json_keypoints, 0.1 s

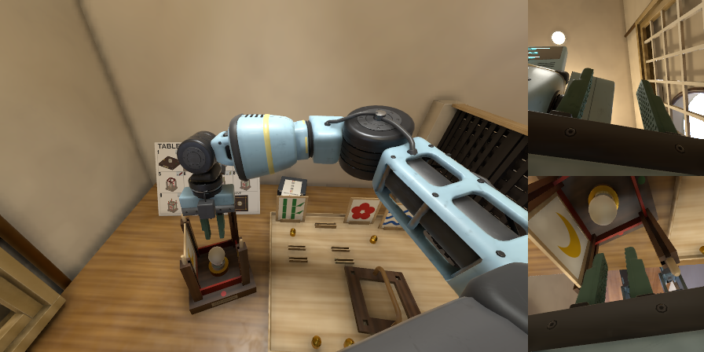R 440 -6 1067, -14 3 -99, -20 -98 0, 22. L 118 266 1050, 48 5 88, 4 100 -7, 52. Base. Camera 104 -26 1455, 78 -25 -57, -30 -95 0
{"right": {"points": [457.5, -9.2, 1186.1, 444.6, 14.5, 1067.3, 436.3, -26.8, 1067.4]}, "left": {"points": [60.7, 260.8, 945.4, 119.8, 301.9, 1047.9, 117.1, 230.5, 1053.1]}, "base": [0.0, 0.0, 0.000]}

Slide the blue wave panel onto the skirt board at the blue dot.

{"right": {"points": [460.2, -63.8, 1181.3, 450.1, -38.4, 1062.6, 436.2, -78.1, 1062.7]}, "left": {"points": [60.7, 260.4, 945.6, 119.7, 301.6, 1048.1, 117.0, 230.2, 1053.3]}, "base": [-0.1, 0.3, 0.000]}
